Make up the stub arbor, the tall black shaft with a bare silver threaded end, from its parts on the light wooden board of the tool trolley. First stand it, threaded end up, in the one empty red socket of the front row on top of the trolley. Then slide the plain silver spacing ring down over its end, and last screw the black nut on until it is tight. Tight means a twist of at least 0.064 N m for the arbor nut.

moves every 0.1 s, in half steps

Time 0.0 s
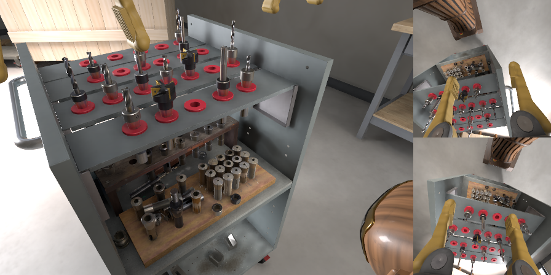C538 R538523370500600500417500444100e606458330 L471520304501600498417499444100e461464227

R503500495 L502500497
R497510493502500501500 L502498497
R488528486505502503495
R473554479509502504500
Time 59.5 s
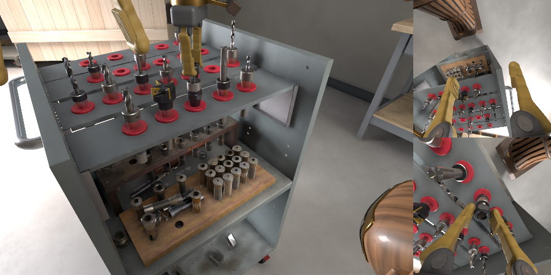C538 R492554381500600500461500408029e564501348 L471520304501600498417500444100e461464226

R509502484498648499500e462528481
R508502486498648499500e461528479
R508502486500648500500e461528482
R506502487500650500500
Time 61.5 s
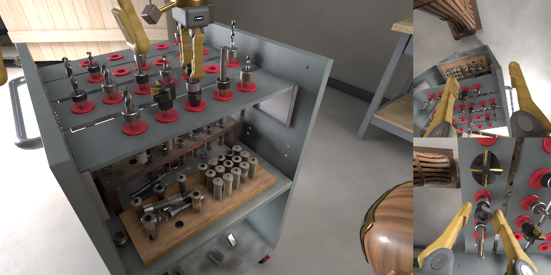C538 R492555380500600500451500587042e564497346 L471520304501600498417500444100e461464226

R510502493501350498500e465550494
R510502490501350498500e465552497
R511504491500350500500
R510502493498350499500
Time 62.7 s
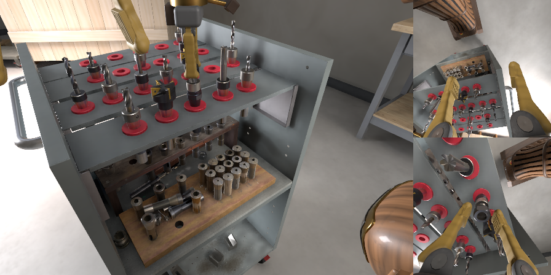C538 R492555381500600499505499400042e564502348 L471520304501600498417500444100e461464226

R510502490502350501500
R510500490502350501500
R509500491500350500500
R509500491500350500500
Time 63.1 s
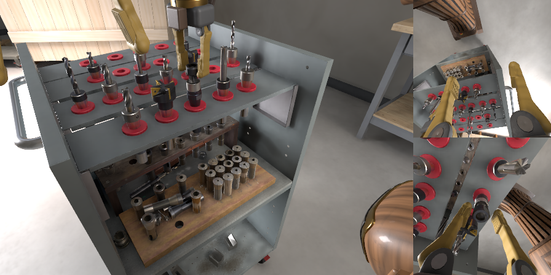C538 R492555380500600500581500442042e564503349 L471520304501600498417500444100e461464226

R507502490500350500500
R509502491500350500500e467536484
R509500491500350500500e466538483
R510502490500358500478e466536486
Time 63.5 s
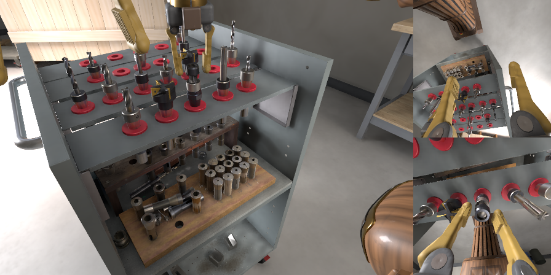C538 R492555380500600500596500528042e564504349 L471520304501600498417500444100e461464226

R510502490500398500500
hold
R509500491
hold
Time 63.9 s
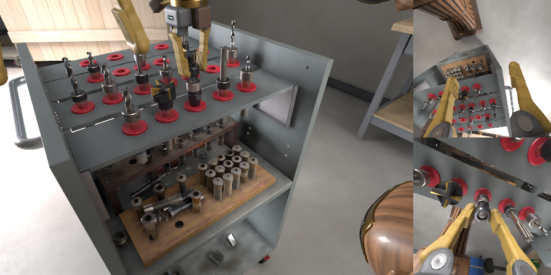C538 R492555380500600500575500566029e564505349 L471520304501600498417500444100e461464226

hold
R509500491500508500500
R510500490500548500500
R510500490502596501500
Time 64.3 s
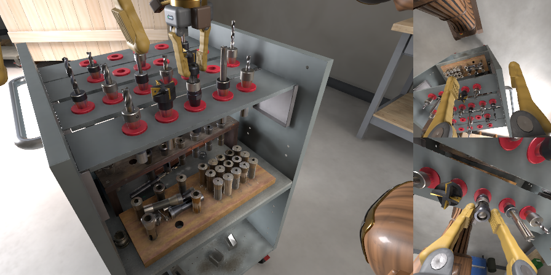C538 R492555381500600499580500560029e564505349 L471520304501600498417500444100e461464226

R510500490503632500500
R510500490501646498500e463524479
R510500490501648498500e462528481
R510500490501648498500
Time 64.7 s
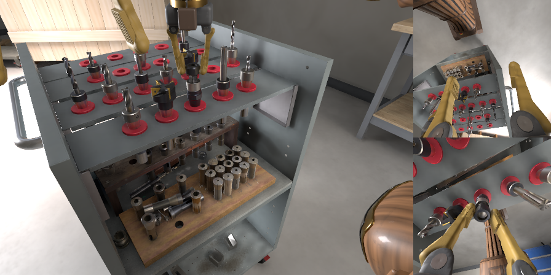C538 R492555381500600500598500482029e564504349 L471520304501600498417500444100e461464226

R511500488501648498500
R509500487501648498500
R509500487500648500500
R510500485500648500500e464526484
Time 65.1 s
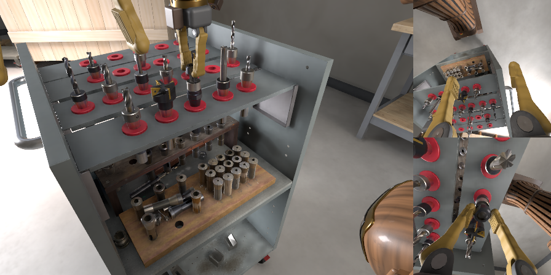C538 R492555381500600500547500412029e564502348 L471520304501600498417500444100e461464226

R509500487500648500500
R509500487498648499500
R509500487498648499500
R510500485500648500500
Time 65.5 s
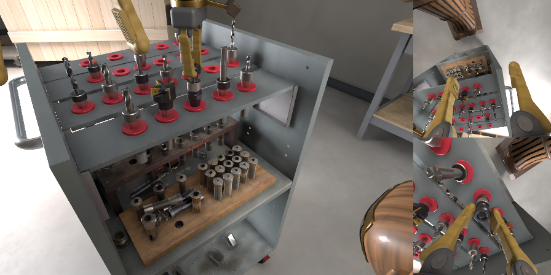C538 R492555381500600500461500408029e564502348 L471520304501600498417500444100e461464226

R509500484500648500500e466528486
R509500484500648500500
R508500486500650500500
R508500489500650500500
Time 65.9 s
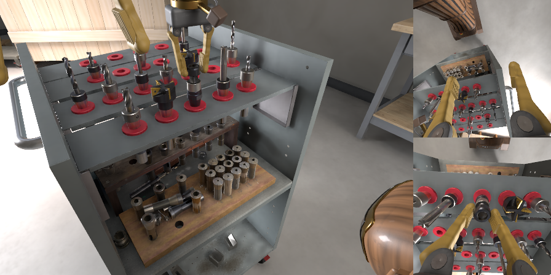C538 R492555381500600500404500473029e564500348 L471520304501600498417500444100e461464226

R508500489500650500500
R508500489500648500500e463532483
R508500489500648500500e463534486
R508500489500648500500e465536487
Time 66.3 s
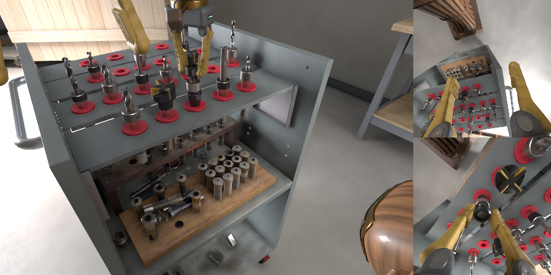C538 R492555381500600500419500558029e564499347 L471520304501600498417499444100e461464226

R510500490500650500500
R510500490501642498500
R510500490501600498500
hold
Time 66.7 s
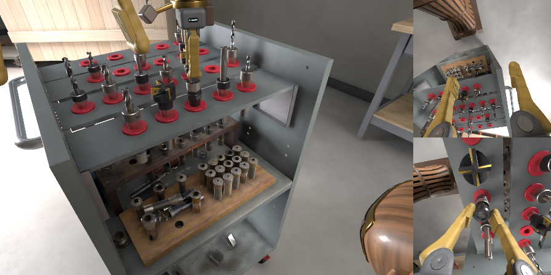C538 R492555381500600500488500599029e563498346 L471520304501600498417500444100e461464226

R511500488500514500500
hold
hold
hold
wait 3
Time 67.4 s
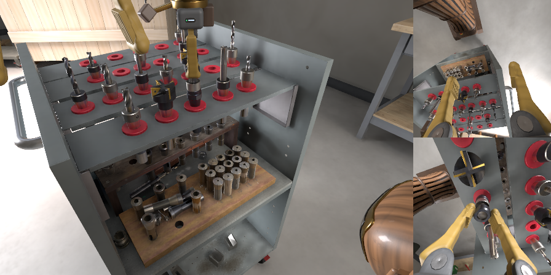C538 R492555381500600500495500600029e563497346 L471520304501600498417500444100e461464226

R509498487
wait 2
R509498487500450500512
R509498487500400500500
R511500488500362500500
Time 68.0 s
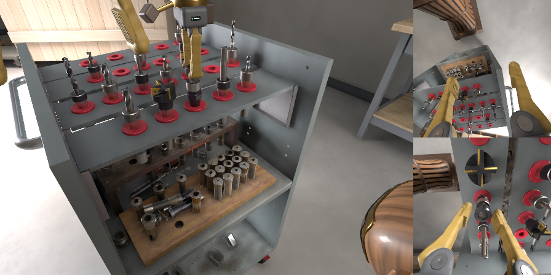C538 R492555380500600500461500592041e563497346 L471520304501600498417500444100e461464226

R511504491501352498500e470550498
R511506491501350498500
R511504491500350500500
R511502491500350500500
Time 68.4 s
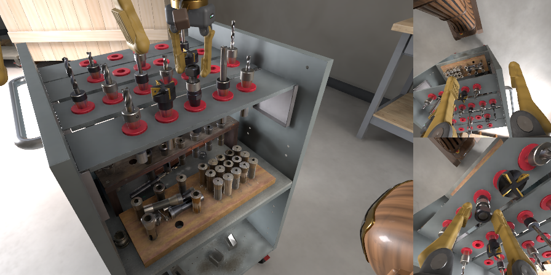C538 R492555380500600500404500528041e564499347 L471520304501600498417500444100e461464226

R510500490500350500500
R507502490501350498500
R507502490500350500500e464546489
R509502491500350500500e464548492
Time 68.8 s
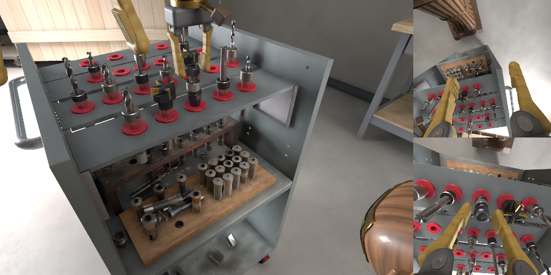C538 R492555380500600500418500442041e564500347 L471520304501600498417500444100e461464226

R510502493500350500500e467546491
R510502493500350500500e468540487
R509502491500350500500e464536484
R508500489500350500500e464534484
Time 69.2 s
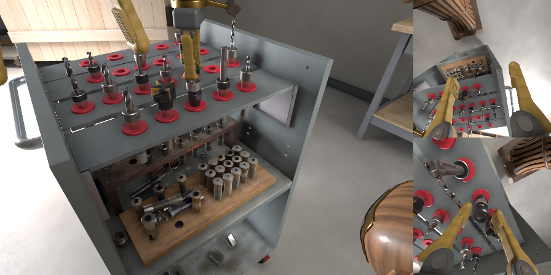C538 R492555380500600499494499400041e564502349 L471520304501600498417500444100e461464226

R509500491502350501500e465534487
R509500491502348501500e466534486
R509502491500350500500e466534483
R509500491500350500500e466534483
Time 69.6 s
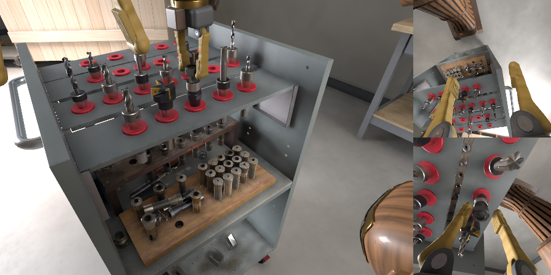C538 R492555380500600500575499433041e565503349 L471520304501600498417500444100e461464226

R509500491500350500500
R509502491502350501500
R509502491500350500500
R509500491500350500500
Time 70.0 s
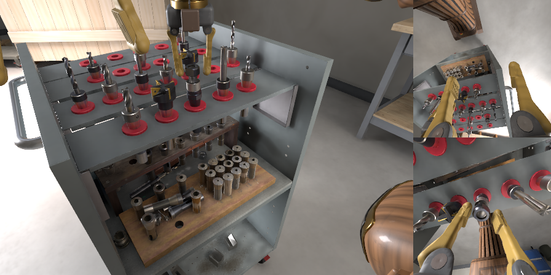C538 R492555380500600500599500517041e565504349 L471520304501600498417500444100e461464226

R509500491500358500478
R509500491500400500500e467532484
R509500491500448500500e467532484
Re465530480
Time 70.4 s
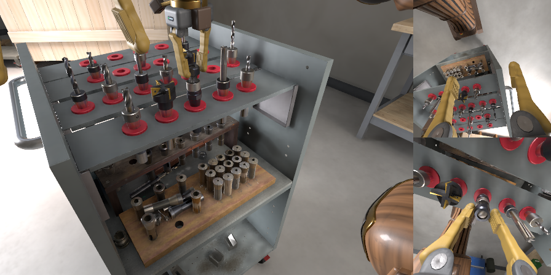C538 R492555380501600500575500566030e564505350 L471520304501600498417500444100e461464226

R508500489500504500500
R508500489502548501500
R508500489502596501500
R510500490500632500500e465522480
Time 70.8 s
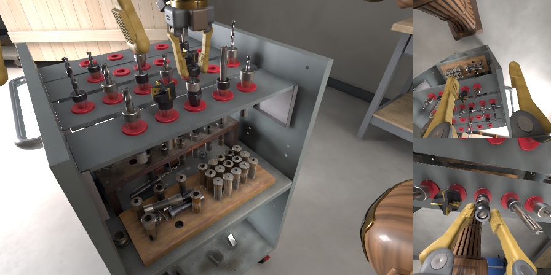C538 R492555380500600500593500537029e565504350 L471520304501600498417500444100e461464226

R509500491500646500500e461526479
R509500491500650500500e462526481
R510500490501650498500e463522479
R511500491501648498500e463520479
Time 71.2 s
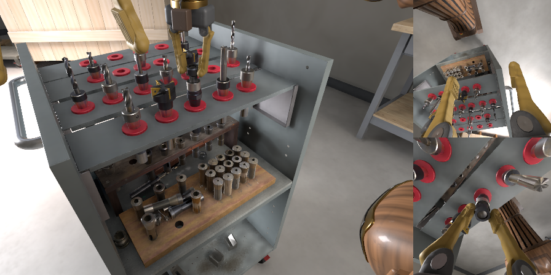C538 R492555381499600500587501450029e565504350 L471520304501600498417500444100e461464226

R511500488500648497500e463520476
R512500486500648497500e463522479
R512500486500648497500
R510500485500648497500
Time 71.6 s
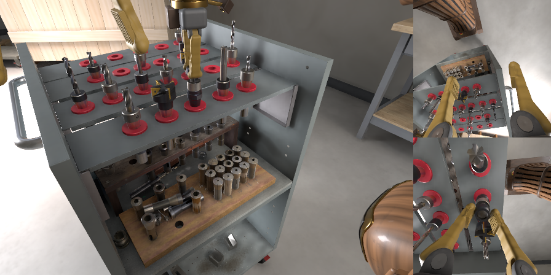C538 R492555381499600500515500401029e565503349 L471520304501600498417500444100e461464226

R510500485500648497500
R512500484498648499500
R512500484498646499500e466526483
R510500483498646499500e464530484
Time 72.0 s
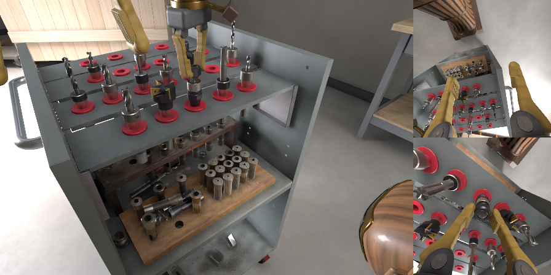C538 R492556381500600501433500426029e564501348 L471520304501600498417500444100e461464226

R509500484498648499500e464532482
R509500484500650500500e464528482
R509500484500650500500
R509500484500648500500
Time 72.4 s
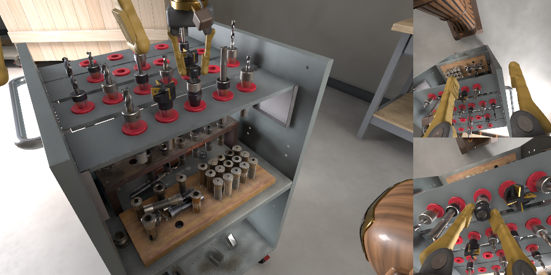C538 R492556381500600500400500507029e564500348 L471520304501600498417500444100e461464226

R509502484500648500500
R508502486500648500500
R506502485500648500500e463532483
R506500485500648500500e462534485
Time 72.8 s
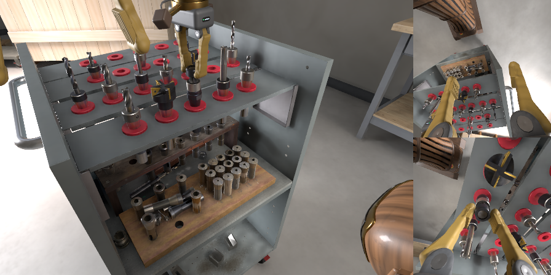C538 R492556381500600500434500575029e564498346 L471520304501600498417500444100e461464226

R508500486500642500500e464536489
R506500487500600500500e463534486
R506500487500552500500
hold
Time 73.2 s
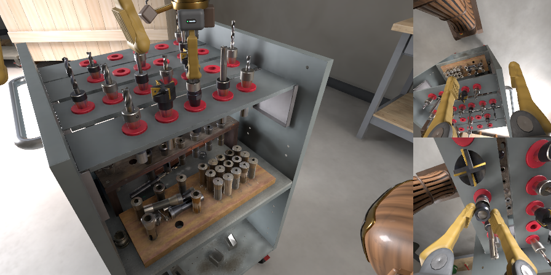C538 R492556381500600500495500600029e564498346 L471520304501600498417500444100e461464226

hold
hold
R506500487500448500512
R506500487500398500500
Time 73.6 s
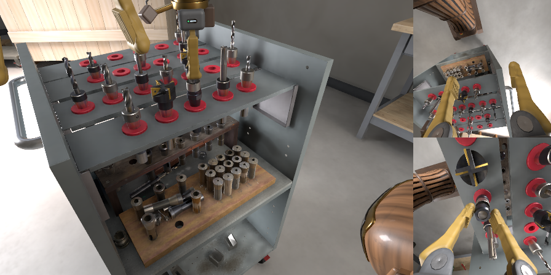C538 R492556380500600500482500598037e564497346 L471520304501600498417500444100e461464226

R508500489500360500500
R510502493500350500500
R510502493500350500500e469548495
R509502491500350500500e467552494
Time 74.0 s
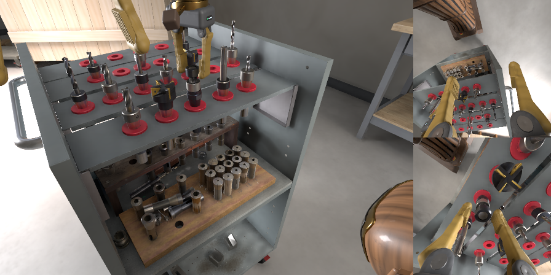C538 R492556380500600500412500548042e564498347 L471520304501600498417500444100e461464226

R509502491500350500500e467550494
R509502491500350500500e465544490
R510502490501350498500e464540489
R510502490500350500500e466540488
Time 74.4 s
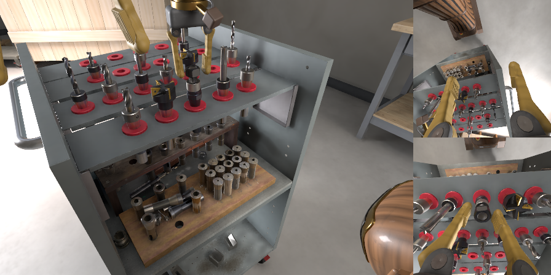C538 R492556380500600500408500462042e564501348 L471520304501600498417500444100e461464226

R510502490500350500500e466540488
R509502491500350500500e465540487
R509502491500350500500
R509500491500350500500
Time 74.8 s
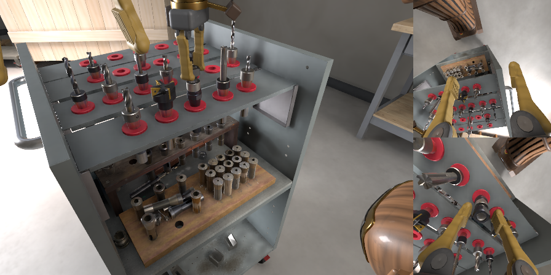C538 R492556380500600499472499404042e564502349 L471520304501600498417500444100e461464226

R509500491502350501500
R509500491502350501500
R509500491502350501500
R509500491500350500500e463538486
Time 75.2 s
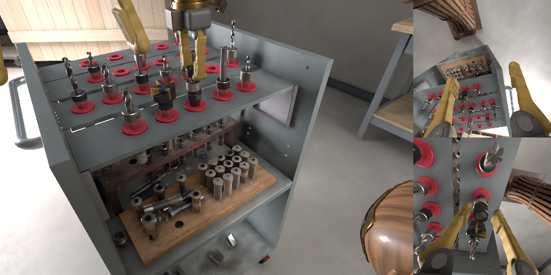C538 R492556380500600500558500418042e565502349 L471520304501600498417500444100e461464226

R509500491500350500500e462540488
R507500493500350500500e463540486
R509502491500350500500e464534484
R509500491500350500500e466530483
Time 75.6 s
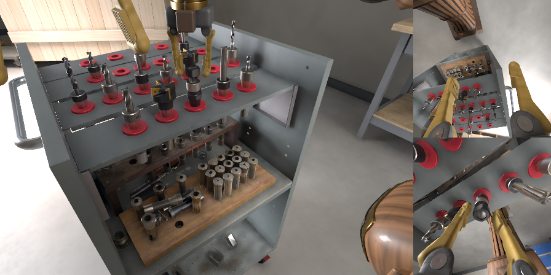C538 R492556380500600500600500494042e565504350 L471520304501600498417500444100e461464226

R509502491500350500500e467530481
R509500491500358500478e464528482
R509502491500400500500
R509500491500446500500
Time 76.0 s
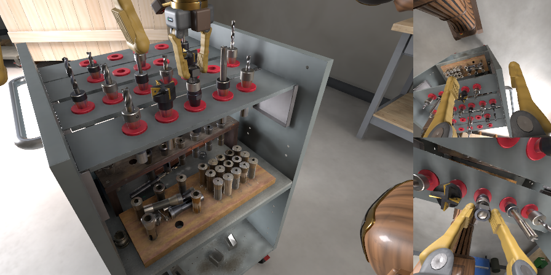C538 R492556380500600500577500564030e565505350 L471520304501600498417500444100e461464226

hold
hold
hold
R507502490500508500500
